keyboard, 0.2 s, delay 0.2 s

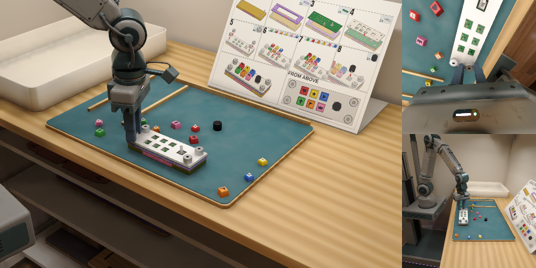R -144 596 1001, -1 100 0, -22 -1 -98, 24. Camera 1428, 0 52 86, 100 0 0

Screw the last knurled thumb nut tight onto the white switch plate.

> e12 x10
